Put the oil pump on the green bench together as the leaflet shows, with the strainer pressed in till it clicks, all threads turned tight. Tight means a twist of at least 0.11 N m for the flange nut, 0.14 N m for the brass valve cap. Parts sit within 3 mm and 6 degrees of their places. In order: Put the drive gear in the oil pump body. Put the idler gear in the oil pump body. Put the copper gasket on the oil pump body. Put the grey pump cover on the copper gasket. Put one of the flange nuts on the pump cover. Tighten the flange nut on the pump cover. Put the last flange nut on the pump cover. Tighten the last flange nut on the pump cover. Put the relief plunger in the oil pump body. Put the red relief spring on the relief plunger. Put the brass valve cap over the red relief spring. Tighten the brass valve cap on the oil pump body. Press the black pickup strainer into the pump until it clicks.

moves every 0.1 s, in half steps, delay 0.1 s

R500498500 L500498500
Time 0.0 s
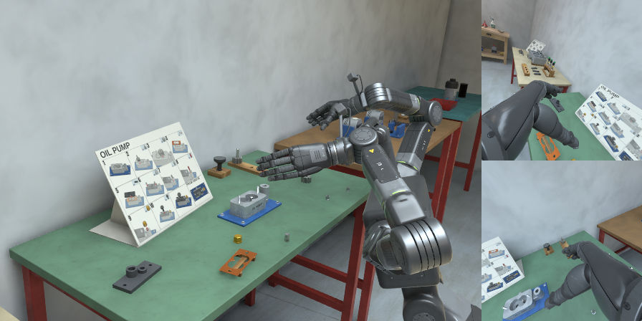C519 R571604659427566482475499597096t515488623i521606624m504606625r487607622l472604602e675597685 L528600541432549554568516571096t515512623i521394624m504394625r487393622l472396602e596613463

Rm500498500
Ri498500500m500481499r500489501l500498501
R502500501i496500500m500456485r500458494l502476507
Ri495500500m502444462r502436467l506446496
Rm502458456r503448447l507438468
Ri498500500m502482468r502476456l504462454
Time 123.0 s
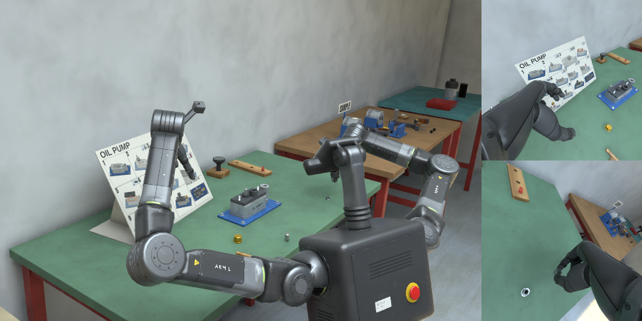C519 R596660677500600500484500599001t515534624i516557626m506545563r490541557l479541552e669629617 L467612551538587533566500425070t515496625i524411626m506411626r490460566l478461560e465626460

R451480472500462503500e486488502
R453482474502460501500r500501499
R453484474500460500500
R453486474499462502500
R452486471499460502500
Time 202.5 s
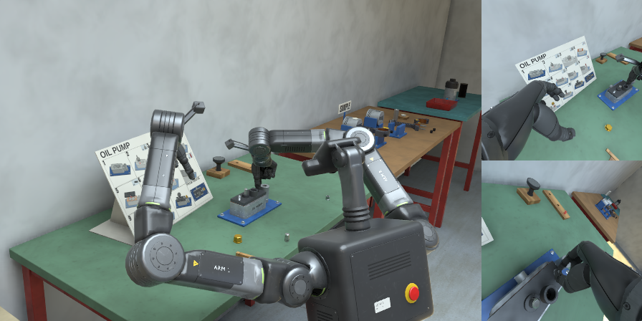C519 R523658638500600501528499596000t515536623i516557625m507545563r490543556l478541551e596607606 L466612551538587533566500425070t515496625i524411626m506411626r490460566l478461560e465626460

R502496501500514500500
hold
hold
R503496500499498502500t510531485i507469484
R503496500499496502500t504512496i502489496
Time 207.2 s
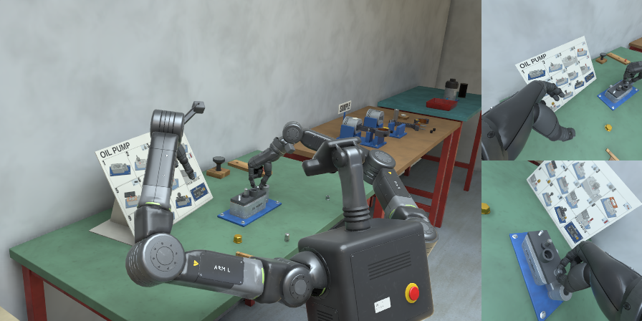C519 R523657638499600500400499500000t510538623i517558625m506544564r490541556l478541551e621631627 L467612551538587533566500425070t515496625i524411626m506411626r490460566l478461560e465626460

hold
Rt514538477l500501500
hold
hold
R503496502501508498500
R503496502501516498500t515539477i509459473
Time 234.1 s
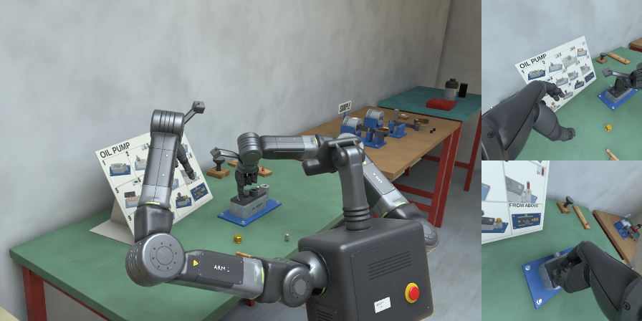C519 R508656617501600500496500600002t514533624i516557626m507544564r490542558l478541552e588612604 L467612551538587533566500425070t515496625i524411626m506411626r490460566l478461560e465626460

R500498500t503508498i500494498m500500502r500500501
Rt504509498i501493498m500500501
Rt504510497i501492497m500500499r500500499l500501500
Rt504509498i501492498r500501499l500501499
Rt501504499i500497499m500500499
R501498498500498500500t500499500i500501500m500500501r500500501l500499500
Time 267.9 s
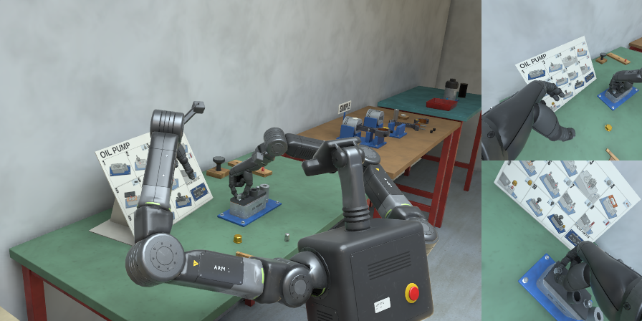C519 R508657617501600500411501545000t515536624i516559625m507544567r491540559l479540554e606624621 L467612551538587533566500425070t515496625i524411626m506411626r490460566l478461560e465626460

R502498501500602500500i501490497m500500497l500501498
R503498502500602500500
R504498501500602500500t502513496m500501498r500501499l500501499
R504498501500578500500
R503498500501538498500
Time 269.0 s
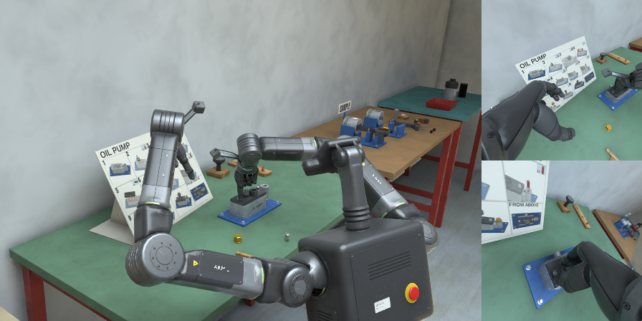C519 R508657617500600500497500600003t515533624i516557625m507545563r490542556l478542551e587614606 L467612551538587533566500425070t515496625i524411626m506411626r490460566l478461560e465626460

R503496500500484500500t500499500i500502500e509496504
R504494498497460500500t500500499i499503500
R503492500497428500500t500498499i499504500
R503494500497406500500t500497500i499505501m500501503r500499504l500499503e566520552
R503496500500400500500t501498500m500499507
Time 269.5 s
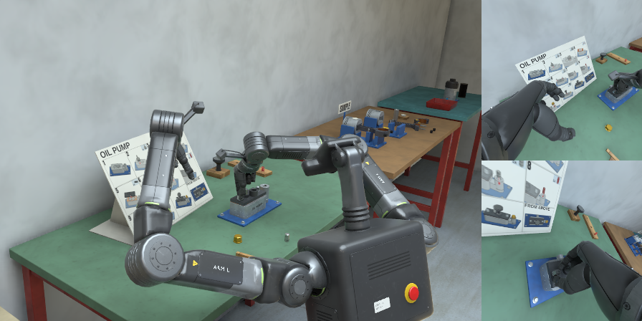C519 R508656617501600499469501595007t514530624i516560624m507545563r490541556l478542551e593614610 L466612551538587533566500425070t515496625i524411626m506411626r490460566l478461560e465626460

R502496497499398502500i500503500m500499504r500499507
R500500497499398502500i500501500m499499506l501498503e540554543
R500500500499398502500t500501500i500501500m499499505r500500504l501498503
R501496498499398502500r500500502l501499503
R503498500499398502500m500500503r500500502
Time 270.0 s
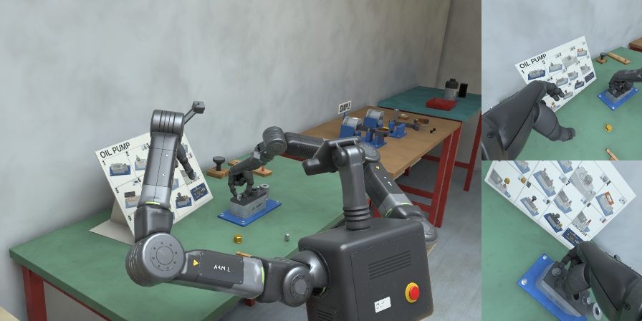C519 R507656617502600500406502534011t515528624i515564625m506544571r490540564l479539556e606625622 L467612551538587533566500425070t515496625i524411626m506411626r490460566l478461560e465626460

R501500498499398502500l500500502
R501504498499400502500e447538492
R501504498500398500500m500500501
R503502500502422501500l500500501
R503502500499462502500
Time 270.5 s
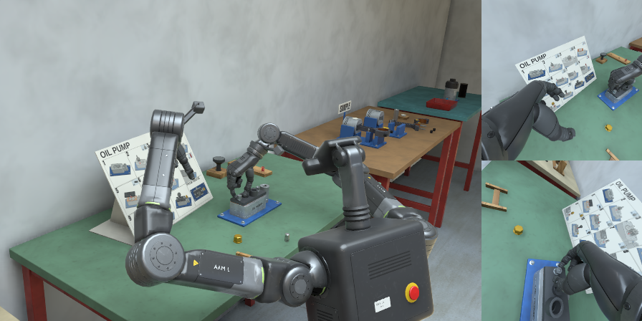C519 R507657617501600501415501447009t516530624i515565625m506544574r490540566l479539559e596637622 L466612551538587533566500425070t515496625i524411626m506411626r490460566l478461560e465626460

Rt498498500
hold
Rt497497500
Rt497499500i500499500
Rt498503500i500495500
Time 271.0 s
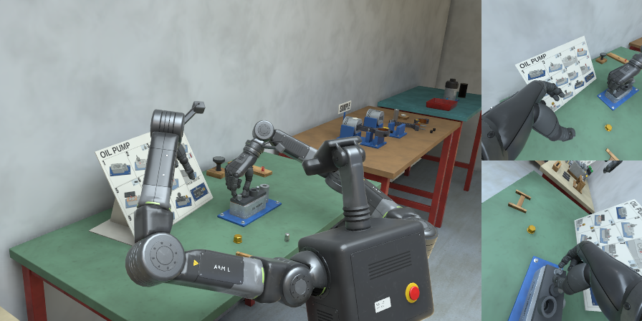C519 R507657617500600500426500433008t517531624i515565625m506543574r490540566l478539559e592638620 L467612551538587533566500425070t515496625i524411626m506411626r490460566l478461560e465626460

R503502502503502500500
R503502502503504500500i500495500
Rt499502501i500499500
R504498501500504500500t499502501
R504498501500504500500t499503500
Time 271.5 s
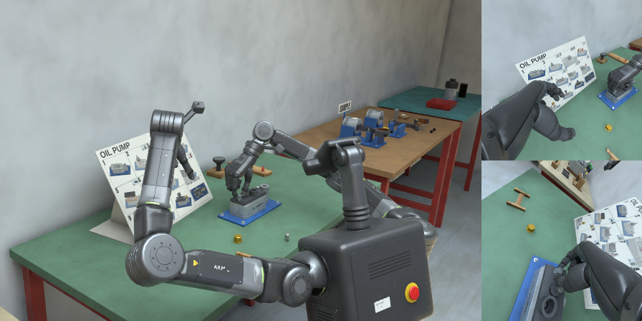C519 R507657617501600501425501434002t516535624i515561626m506543574r490540566l478539559e593638620 L466612551538587533566500425070t515496625i524411626m506411626r490460566l478461560e465626460

R504498501500508500500t499505500
R503498500500514500500t500505500
R503498500500542500500t500502499i501495499
R503498500500576500500t501506497i501490497m500500498r500500498l500501499e552482520
R503498500500596500500t501511496i502486496m500500497r500500497l501500497
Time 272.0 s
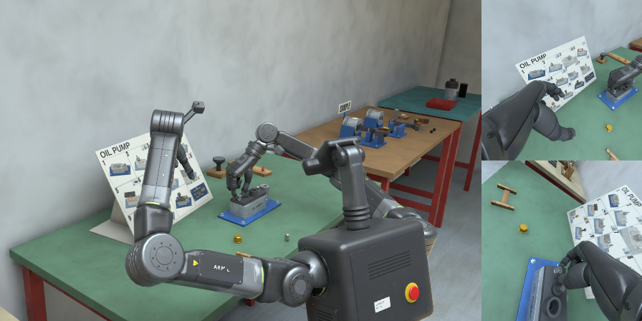C519 R507657617501600501412502453001t515537625i516562626m506544574r490540566l478539559e596638622 L466612551538587533566500425070t515496625i524411626m506411626r490460566l478461560e465626460

R504498498502600501500t502512496m500500497l501501497
R505498496500600503500i502488496m500500497r500500497e527446493
R503498495499600502500m500500497r500500497l501501498
R502498497500600500500t504511496m500500497l500500498
R502498497500602500500m500500497r500500497l500500498e465442460
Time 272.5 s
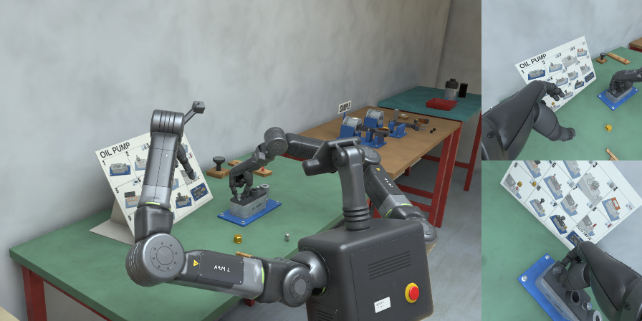C519 R508657617501600499408501540000t513538624i516558625m506544570r490540561l479540556e607626622 L467612551538587533566500425070t515496625i524411626m506411626r490460566l478461560e465626460

R501498496500602500500
R501496496501602498500t505511496i501492497m500500497r500501497l500501498
R500498497501602498500e424466438
R500496497503598500500
R500496497503568500500t508512496m500500497r499501498l500501498e442502461
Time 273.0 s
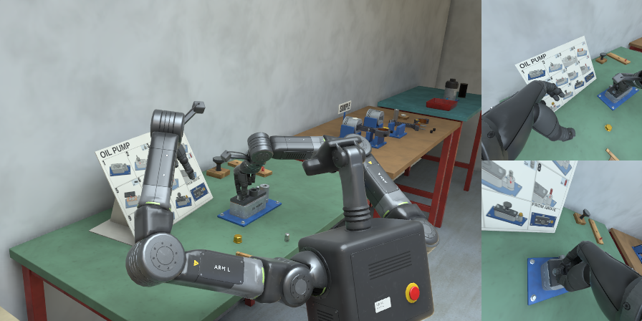C519 R508657617501600498475502597000t511537624i516556624m507544566r490541558l479541553e594614611 L467612551538587533566500425070t515496625i524411626m506411626r490460566l478461560e465626460

R498496499501532498500
R499496502500508500500
Rt510513496i501494498m500501499r500502499
Rt509511497i501495499r500501500
R498496499500498500500t503505499i500498499
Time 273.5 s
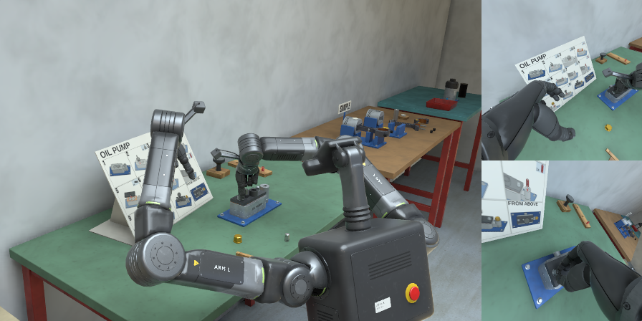C519 R508657617500600499497501600000t511537624i516556624m507545563r490542556l478542551e587614606 L467612551538587533566500425070t515496625i524411626m506411626r490460566l478461560e465626460

Rt499500500i500501500m500499501r500499500
R497496500500492500500t500499500r500499500
R498494499500482500500t501498500i500502500
R501494498500452500500t502498500i499503500
R503492500500416500500t502497500i499504500
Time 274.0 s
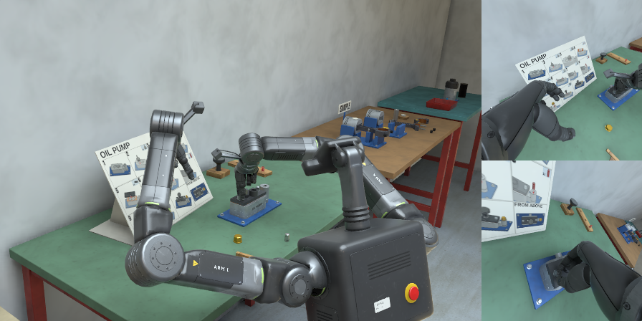C519 R507657617501600499487501599002t509533624i516558624m507544564r490541556l478542551e588614607 L466612551538587533566500425070t515496625i524411626m506411626r490460566l478461560e465626460

R504494501500394500500t502497499e574526558
R503496500499390502500i500501500
R501496498499390502500t503498500i500502500m500500504r500500503l500499501
R501498498500390500500t503498501i500503501r500499504l501498505e533560540
R501498498500392500500t503499501r500499507l500499504
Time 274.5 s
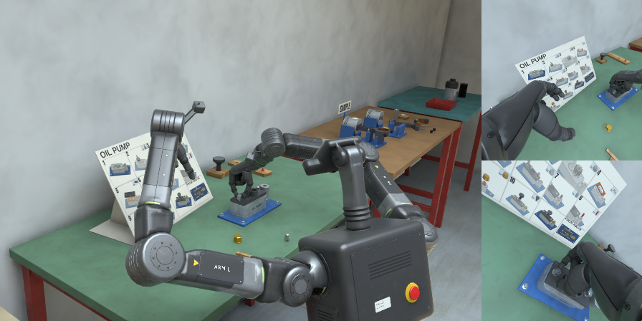C519 R507656617501600500413501549008t512530623i516562624m507544566r490541558l478541552e604622620 L467612551538587533566500425070t515496625i524411626m506411626r490460566l478461560e465626460

R501500498499392502500m499500506l500499503
R503502500497394500500i499501500r500500504l500500502
R503504500500392500500t501500500m500500505r500500502e449544493
R501502498499422502500r500500502l500500502
R501500498499462502500m500500502r500500502
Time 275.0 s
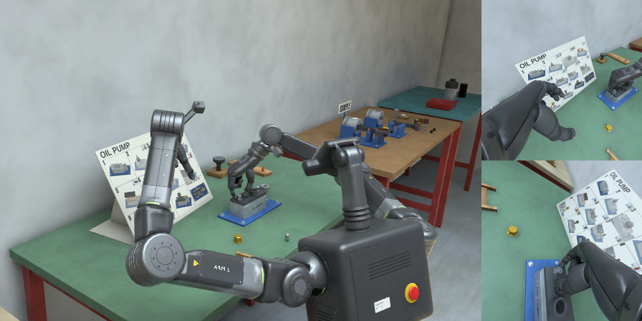C519 R507657617501600501410501457010t516529624i515565625m506543573r490540564l478540557e600636624 L467612551538587533566500425070t515496625i524411626m506411626r490460566l478461560e465626460

Rl500500502
hold
Ri500499500l501499502
Rt499503500i501495500
R503498500502502501500
R503498500502504501500t499503500i500495500
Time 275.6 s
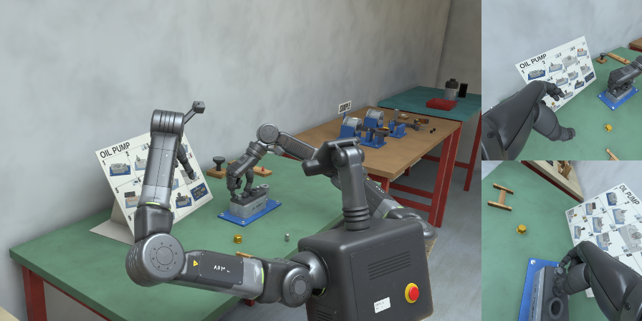C519 R507657617501600500414501450008t516531624i515564625m506543574r490540566l479539560e597638623 L467612551538587533566500425070t515496625i524411626m506411626r490460566l478461560e465626460

R503496500500504500500t500503500i499500500
Rt500503501
R503498500500504500500t500503500
R503498500500508500500t500504500
R503498500500512500500t500505500
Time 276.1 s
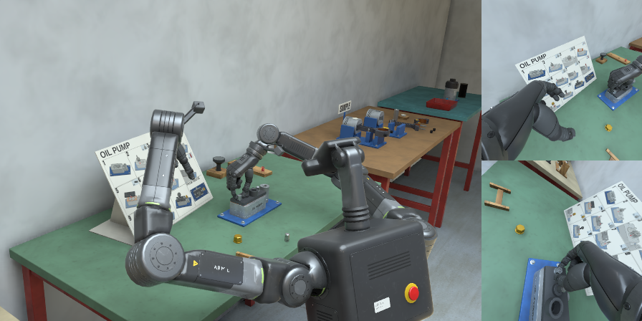C519 R507657617501600501412501452002t515535625i515562626m506544574r490540566l479539560e598638623 L466612551538587533566500425070t515496625i524411626m506411626r490460566l478461560e465626460

R503498500500540500500t500503499i501496499
R503498500500576500500t500507497i501491497m500500498r500500498l500501498e541470507
R504498498500596500500t501511496i502487496m500500497r500500497l501500497
R504498498502604501500t502512496m500500497
R502498497502606501500m500500497r500500497l501500497
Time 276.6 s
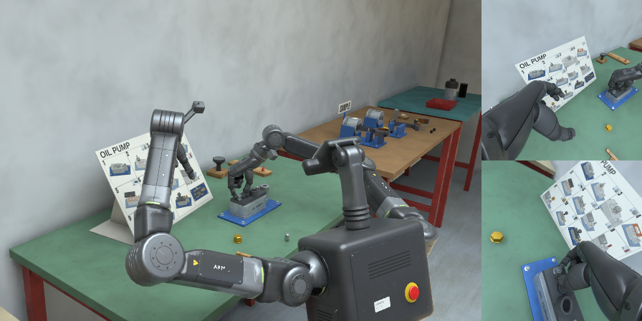C519 R507657617502600500400502498000t514538624i516560625m506544573r490540565l479539558e605632624 L467612551538587533566500425070t515496625i524411626m506411626r490460566l478461560e465626460

R502498497500608500500m500500497r500500497e480438466
R503498495500610500500t504511496m500500497l500500498
R501498496500608500500t505511496i501492497m500500497r500500497l500500498e444448448
R500496497500610500500
R500496497500610500500t507511497i501493498m500500497r500501497l500501498
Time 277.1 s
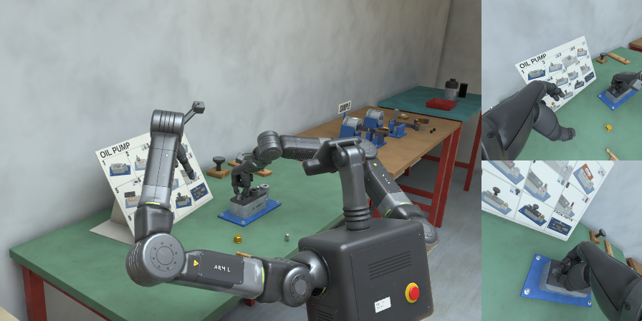C519 R508658617501600499441502581000t512538624i516557624m506544568r490540561l479539555e600617615 L467612551538587533566500425070t515496625i524411626m506411626r490460566l478461560e465626460

R500498497503586500500
R500496497503544500500
R498498499500514500500t510512496i501495498m500500497r499501498l500501499
hold
hold
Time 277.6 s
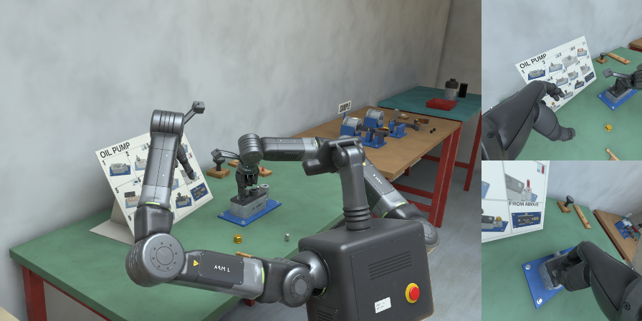C519 R508657617500600499497501600000t511537624i516556624m506544565r490541558l479540552e587614606 L467612551538587533566500425070t515496625i524411626m506411626r490460566l478461560e465626460

Rt505506498i500498499m500501500
R497498500500496500500t499500500i500499500m500500502r501500501
R497496500500490500500t500499500i500501500l500499501e504498501
R500494500498478499500t501499500i500502500e513496506
R503492500498444499500t502499500
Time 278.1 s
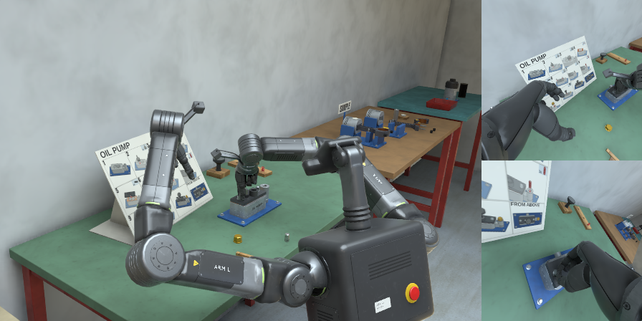C519 R508657617500600500494500600001t509535624i516557624m507544565r490541557l478541552e588614606 L466612551538587533566500425070t515496625i524411626m506411626r490460566l478461560e465626460

R503492500500412500500t502498500i499503500
R504494501499394502500t504494500i499506501m500500502r499499502l501500502e571530558
R503496500499392502500t505494500i499506501
R501498498500392500500t504496500i500504501m500498505r500499506l501499505
R500500497500390500500t502499500m500498505l500499504e529558538
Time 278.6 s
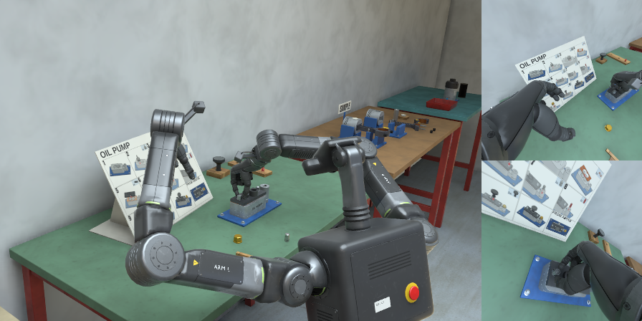C519 R508656617501600500428501570009t513529624i515563625m507544567r490541559l479540554e602619618 L467612551538587533566500425070t515496625i524411626m506411626r490460566l478461560e465626460

R501500498497390500500r500500504l500499504
R503500500499390502500t500501500i499500500m500500502r500500502
R503502500499392502500m500501502r500500502
R501504498499398502500
R501502498499432502500
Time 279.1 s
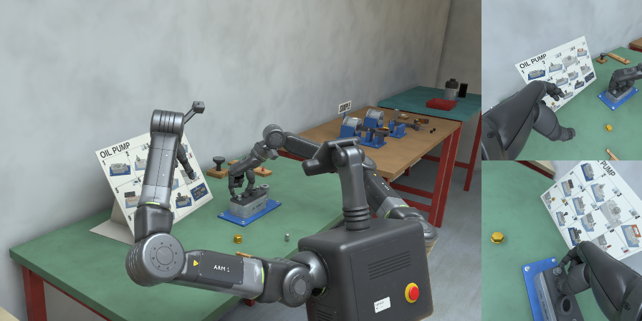C519 R507657617501600501402501479010t515529624i515565625m507542572r490540565l479539559e603634624 L467612551538587533566500425070t515496625i524411626m506411626r490460566l478461560e465626460

Rm500501502l500500501
hold
Rt499499501
hold
Rt499498501
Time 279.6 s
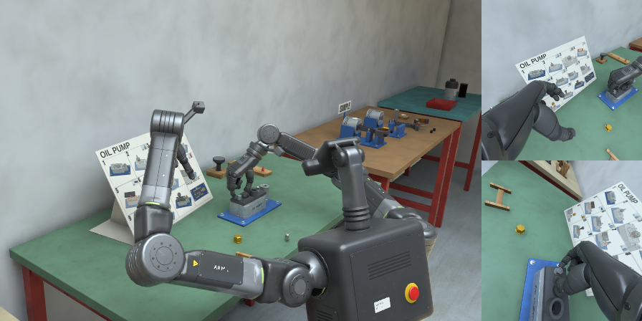C519 R507657617500600500412501452009t516530624i515565625m507544574r490540566l478539560e598638623 L467612551538587533566500425070t515496625i524411626m506411626r490460566l478461560e465626460

Rt499504500i501495500
Rt499505500
R503498500500502500500t499505500i500495500
Rt500505500i500499500
R503498500500504500500t500505500
R503498500500504500500t501502499i501496499
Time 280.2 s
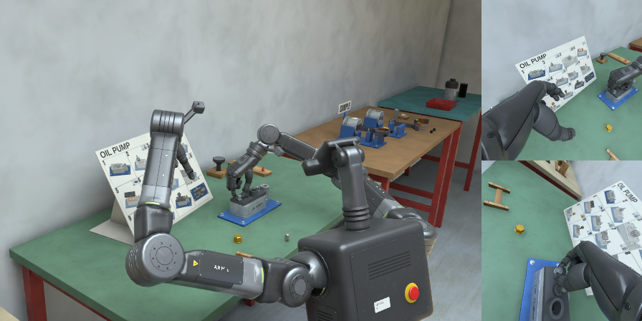C519 R507657617501600501412501452002t515535625i515561626m507544574r490540566l478539560e598638623 L466612551538587533566500425070t515496625i524411626m506411626r490460566l478461560e465626460

R503498500500506500500t501506497i502490497m500500498r500500499l501501499e503492500
R503498500500510500500t501510496i502486496m500500497r500500497l501500497
R503498500500534500500t501512496i502486496m500500497
R504498501500572500500m500500497r500500497l501500497
R506498499500598500500i502488496m500500497r500500497l501500497
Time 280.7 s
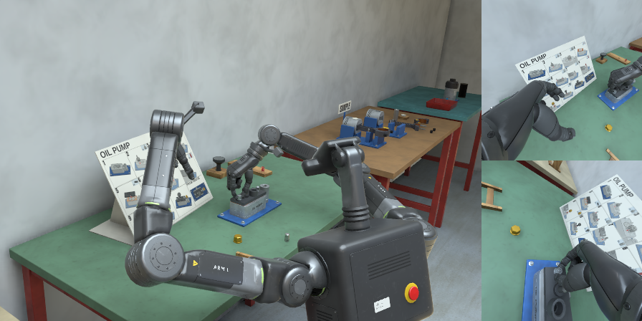C519 R507657617501600500407501464000t515536624i516559626m507544572r490540563l479539558e600636624 L466612551538587533566500425070t515496625i524411626m506411626r490460566l478461560e465626460

R506498499502604501500m500500497e524444490
R504498501500604500500m500500497r500500497l500500498
R504498501500606500500t503512496m500500497r499500497l500500498e483434466
R503500500500608500500
R503498500501610498500t503512496i501489496m500500497r500501498l500501498
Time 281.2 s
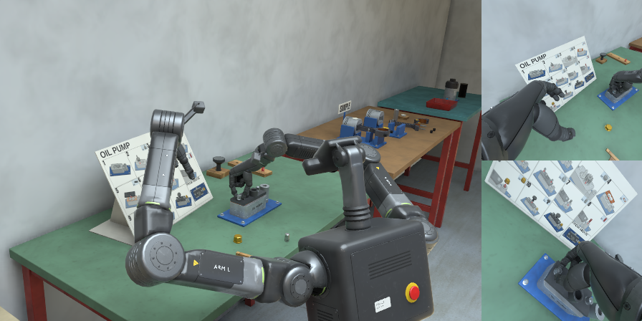C519 R507657617501600499414501551000t514536624i517559626m507544567r491540559l479539554e605622620 L467612551538587533566500425070t515496625i524411626m506411626r490460566l478461560e465626460

R503498500501610498500e427460441
R502498501500610500500m500500497
R503498500500590500500i501491497m500501498r499501499l500501499
R502498501500550500500
R503498502
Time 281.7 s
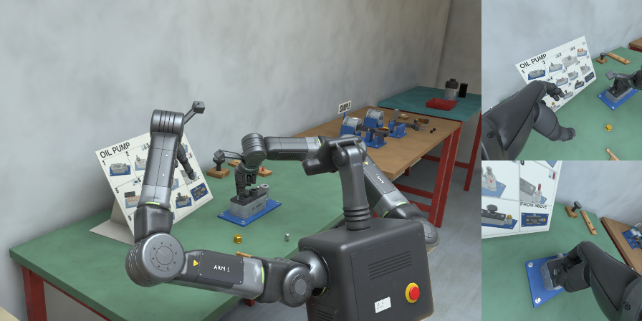C519 R508657617500600499490501599001t514534624i516557625m507544563r490541557l479540552e589614607 L466612551538587533566500425070t515496625i524411626m506411626r490460566l478461560e465626460

R503498502500502500500t505514496r500502499l500501499
hold
Rt502508498i500496499r500501500
R502498501500498500500t500501500i500499500r500499501l500499501
R502498501500494500500t499499500i500501500
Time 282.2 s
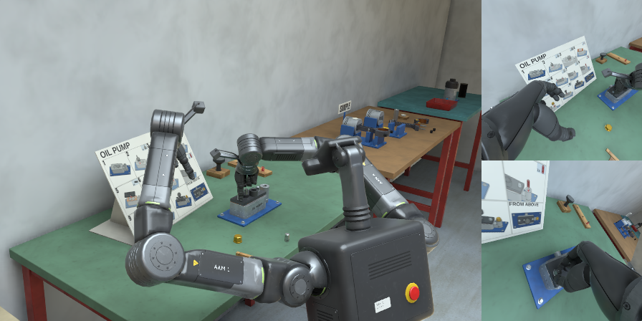C519 R508657617500600499497501600002t514534625i516557625m507545563r490543556l478542551e587614606 L467612551538587533566500425070t515496625i524411626m506411626r490460566l478461560e465626460

R502496501500486500500t500499500i500502500e506496502
R503496500497466500500t500499500i500503500
R503494500497434500500t500499499i499504500
R503494500500410500500t500497499i499505500m500500502r500499502l501500502e561516549
R503494500500400500500t501497499m500500504
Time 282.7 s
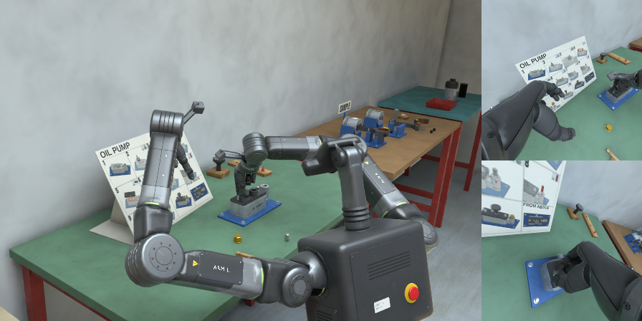C519 R507657617501600499472501596007t514530625i516560625m507545563r490542557l478541552e593614610 L466612551538587533566500425070t515496625i524411626m506411626r490460566l478461560e465626460

R502496497499398502500t501498500m500499505r500499506l501499505
R501498498499398502500t501500500m499499508e545554547
R501498498499398502500i500501500r500500503l500500503
R501496498499398502500m499500505r500500502l500500502
R501498498499398502500m500500502r500500502l500500502
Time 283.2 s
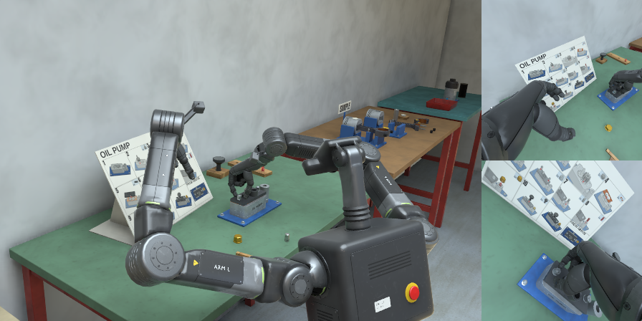C519 R508656617502600500407502537010t514528624i515564625m506544571r490540563l479540557e606624621 L467612551538587533566500425070t515496625i524411626m506411626r490460566l478461560e465626460

R500500500499398502500m500500502r500500502l500499502e468552507
R501504498500398500500r500500502
R503504500500398500500
R501502498499416502500
R503502500499454502500
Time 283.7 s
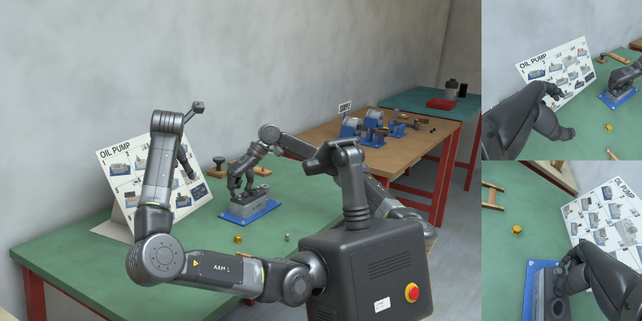C519 R507657617501600501414502450009t516530624i516565625m506544574r490540566l478539559e597637622 L466612551538587533566500425070t515496625i524411626m506411626r490460566l478461560e465626460

hold
hold
Rt496498501
Rt498502500i500496500
R503500507t498503500
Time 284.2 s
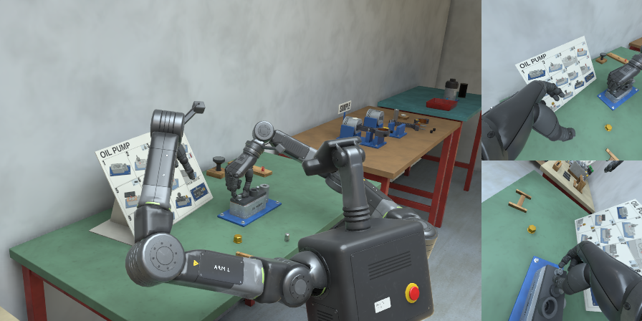C519 R507657616500600500426500433008t517531624i516565625m506544574r490540566l478539559e592638620 L467612551538587533566500425070t515496625i524411626m506411626r490460566l478461560e465626460

R503500507500504500500t498504500i500496500
Rt498503500i500495500
R503498502501504498500t498502500i499500500
R504498501501504498500t499503500
R504500501502508501500t499501500i501495499
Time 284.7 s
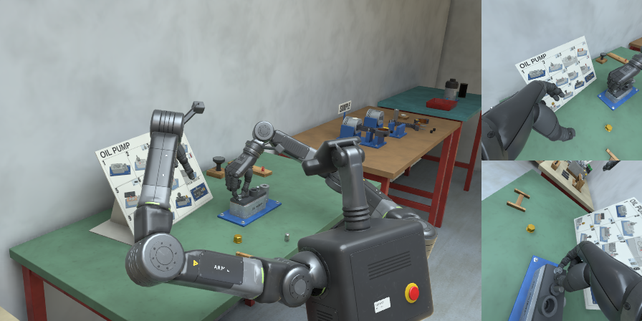C519 R507657617501600500425500434002t516536624i515562626m506544574r490540566l478539559e592638620 L466612551538587533566500425070t515496625i524411626m506411626r490460566l478461560e465626460

R503500500502512501500t500505498i502490497m500500498r500500498l501500499
R503498500500530500500t500509497i502485496m500500497r500500497l501501497e525492510
R503498502500562500500t501510496m500500497
R506498502500588500500m500500497r500500497
R506498502500600500500i502488496m500500497r500500497l500500498
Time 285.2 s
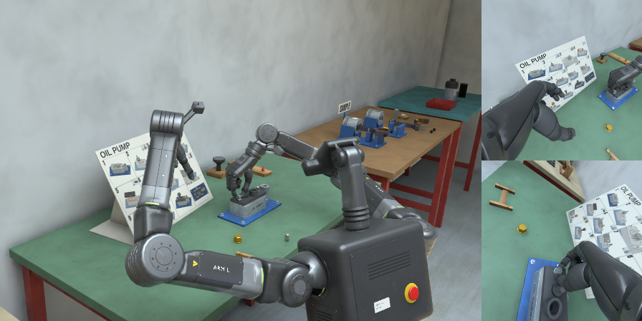C519 R507657617501600500411501454000t516536624i516560626m506544572r490540563l479540557e599636623 L466612551538587533566500425070t515496625i524411626m506411626r490460566l478461560e465626460

R504498501500602500500m500500497l500500498e535448496
R504500501502602501500m500500497r500500497l500501498
R504498501502602501500m500500497l500501498
R504498501500602500500t501511496m500500497r500501497l500501498e475438463
R504498501500602500500t501510497i501491497m500500497l500501498
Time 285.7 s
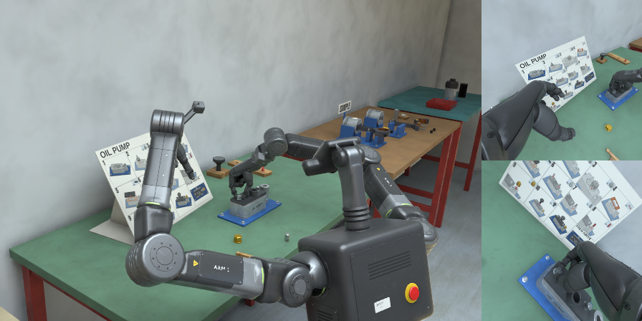C519 R507657617501600500409501541001t516536624i516559625m506544568r490540559l479541554e606624622 L467612551538587533566500425070t515496625i524411626m506411626r490460566l478461560e465626460

R501498498500602500500t501512496i501491497m500500497r500501498l500501498
R500498497500602500500t502512496m500500497l500501498
R500498497500602500500t504512496i501494498m500501498r499501499e421476439
R500498497502584501500t507511497e427494451
R498496496502544501500t505510497i501493497r500501499
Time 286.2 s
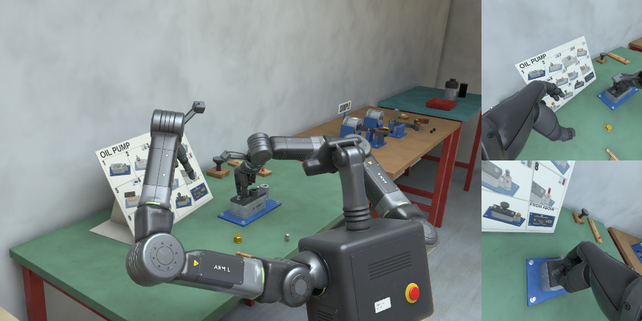C519 R508658618500600499478501597000t511537623i516555624m506545563r490541557l478542551e592613609 L467612551538587533566500425070t515496625i524411626m506411626r490460566l478461560e465626460

Rr500501499
R497498498i501493497
R497498498498500499500
hold
Ri501494498
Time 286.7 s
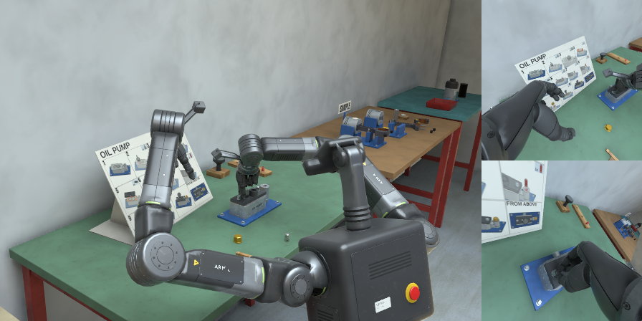C519 R509658618500600500498500600000t510539623i517553623m506545563r490543556l478542551e588614606 L467612551538587533566500425070t515496625i524411626m506411626r490460566l478461560e465626460

R498498499499492502500
R503498502499482502500
R504498505499478502500
R503498502
hold
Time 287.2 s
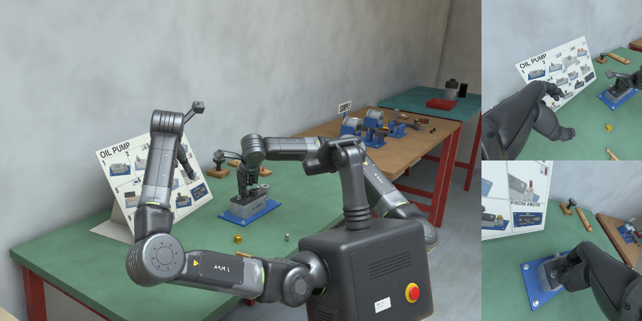C519 R509658618500600500489500599000t511540622i517551623m506545563r490543556l478542551e590614608 L466612551538587533566500425070t515496625i524411626m506411626r490460566l478461560e465626460

hold
R496498492497510500500
R491498489497518500500t504504500i500499500m500499501r500500501l500499501
R491496489498506499500t504496501i499507501m500498504r500497503l501498504
R494494491500484500500t505489502i498513502m500497508r500498506l501499505
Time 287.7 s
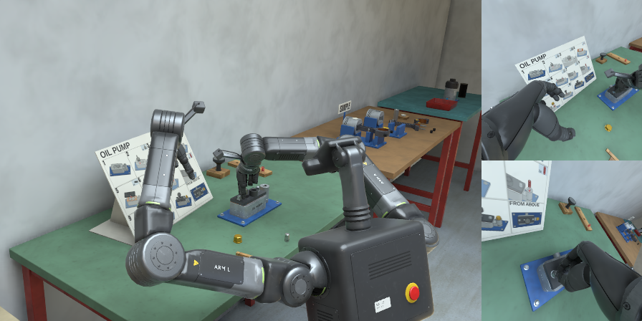C519 R509658618500600500494500600000t510541622i517551623m506545563r490543556l478542551e589614607 L467612551538587533566500425070t515496625i524411626m506411626r490460566l478461560e465626460

R497494493499452502500t506487503i498512502m500499509r500499508l501498507
R499494494497426500500t508488502r500500507e551508539
R501494498497414500500t507493501m500501504
R501496498499410502500t502497500i500501500l500500502
R503500500499410502500t499501500l500500501
